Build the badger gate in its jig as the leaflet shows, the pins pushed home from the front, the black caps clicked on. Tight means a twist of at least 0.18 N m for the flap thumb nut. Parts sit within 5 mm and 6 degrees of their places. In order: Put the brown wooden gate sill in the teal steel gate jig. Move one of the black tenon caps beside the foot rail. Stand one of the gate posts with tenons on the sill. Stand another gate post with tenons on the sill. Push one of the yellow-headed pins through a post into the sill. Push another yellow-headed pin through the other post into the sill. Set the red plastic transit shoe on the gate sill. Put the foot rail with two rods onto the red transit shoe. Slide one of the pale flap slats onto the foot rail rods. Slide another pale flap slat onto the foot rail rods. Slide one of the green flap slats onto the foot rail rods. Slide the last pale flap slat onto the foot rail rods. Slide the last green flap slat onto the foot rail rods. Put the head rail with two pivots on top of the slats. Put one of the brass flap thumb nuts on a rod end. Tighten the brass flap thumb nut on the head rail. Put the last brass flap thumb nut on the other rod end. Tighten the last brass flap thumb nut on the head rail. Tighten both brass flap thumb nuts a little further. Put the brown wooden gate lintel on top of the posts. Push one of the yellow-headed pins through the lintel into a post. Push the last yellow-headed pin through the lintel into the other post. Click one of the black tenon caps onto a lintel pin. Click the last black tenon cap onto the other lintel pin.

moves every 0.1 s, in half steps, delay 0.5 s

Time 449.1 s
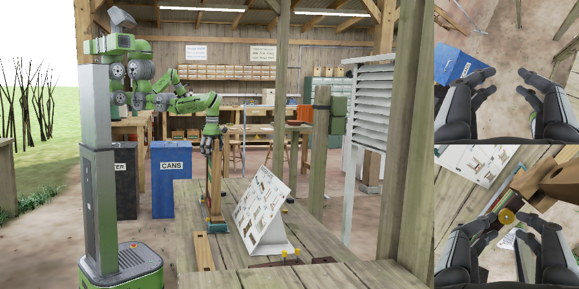C510 R495583656500600499436499423033t518476647i518524646m482524647r482476647e434524703 L442537913537582544548523416037t518527647i518474646m482474646r482526646e370526840

R509498507500584500500t500513495i500482493m500490496r500510496
R511496507500594498500t500508497i500487496m500500501r500500501
R511496505500596498500t500505498i500491497m500504502r500496502
R510496503500596500500t500504499i500494498m500505502r500494502
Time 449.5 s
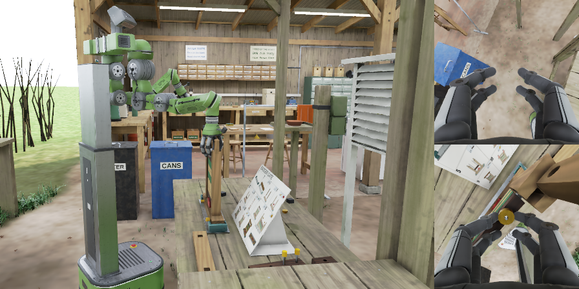C510 R495583656500600500433500426022t518481646i518519646m482515645r482486645e434524703 L441537913537582544548523416037t518527647i518474646m482474646r482526646e370526840

R512496499500596500500t500503499i500496499m500506502r500494502
R512498497500596500500t500503499i500497499m500506502r500494502
R508498497500576500500t500502499i500498499m500505501r500495501
R502498498500536500500m500504501r500496501
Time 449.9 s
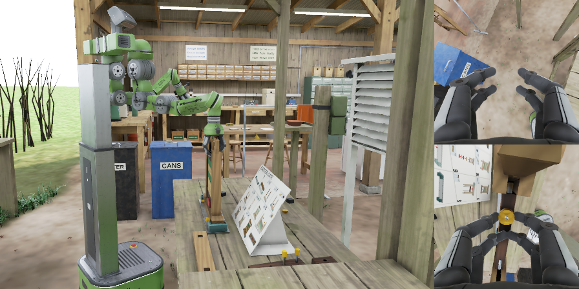C510 R498583657500600500402500480021t518482646i518519646m482507643r482493643e435527703 L442537913537582544548523416037t518527647i518474646m482474646r482526646e370526840

Rt500501500i500498500m500503501r500497501
Rt500504499i500495499m500498500r500502500
Rt500508497i500489496m500493497r500508497
R492498503500478498500t500504499i500495499m500496499r500504499
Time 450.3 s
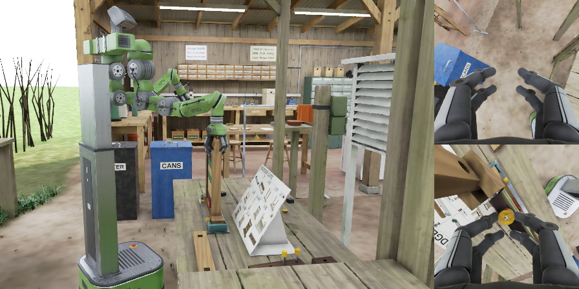C510 R501583657500600500412500548023t518481647i518520646m482514645r482487645e438530701 L442537913537582544548523416037t518527647i518474646m482474646r482526646e370526840

R488498505500440498500t500499500i500501500m500503501r500497501
R484496504500414500500t500498500i500502500r500494501
R482498502500406500500t500497500i500503500m500506501r500494501
R482498500500404500500t500497500i500503500m500505500r500495500
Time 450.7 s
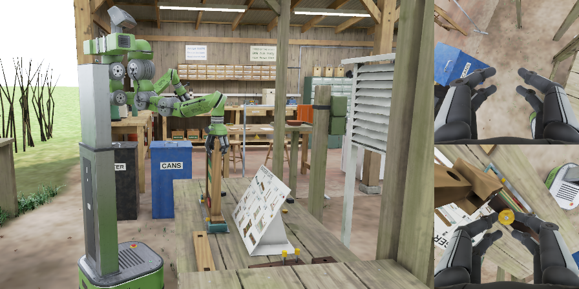C510 R501583657500600500417500556023t518481647i518520646m482515645r482485645e439530701 L441537913537582544548523416037t518527647i518474646m482474646r482526646e370526840

R482498498500402500500t500497500i500503500m500504500r500496500
R483498496500402500500i500502500m500505501r500495501
R485498492500404500500m500504501r500495501
R487498493500426500500m500504501
